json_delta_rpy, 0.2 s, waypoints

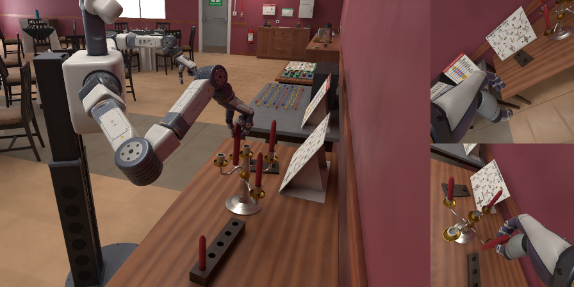R 500 -324 369, 0 0 -100, 97 26 0, 12, tips 15 33 124, 23 62 125, 6 60 125, -11 43 56, -22 41 51. L 429 399 374, 0 0 -100, -91 42 0, 55, tips 15 -12 125, 24 -82 125, 6 -82 126, -10 -40 66, -21 -39 59. Base. Camera 223 -1291 769, 19 90 -40, 98 -20 2

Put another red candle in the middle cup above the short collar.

{"right": {"position": {"x": 47.7, "y": 76.4, "z": 43.4}, "rotation": {"roll": -0.1, "pitch": 0.2, "yaw": 0.0}, "grip": 0.00, "thumb": {"thumb_x": 1.7, "thumb_y": 13.5, "thumb_z": -4.2}, "index": {"index_x": -1.3, "index_y": -7.3, "index_z": -2.5}, "middle": {"middle_x": 0.5, "middle_y": -4.9, "middle_z": -2.3}, "ring": {"ring_x": 0.7, "ring_y": -0.5, "ring_z": -0.2}, "little": {"little_x": 0.9, "little_y": -0.8, "little_z": 0.4}}, "left": {"position": {"x": 0.1, "y": 0.8, "z": -0.6}, "rotation": {"roll": -0.2, "pitch": 0.0, "yaw": 0.0}, "thumb": {"thumb_x": 0.0, "thumb_y": -0.1, "thumb_z": 0.0}, "ring": {"ring_x": -0.1, "ring_y": 0.1, "ring_z": 0.0}, "little": {"little_x": -0.4, "little_y": 0.0, "little_z": -0.7}}, "base": {"forward": 0.0, "left": 0.1, "turn_left": 0.0}}
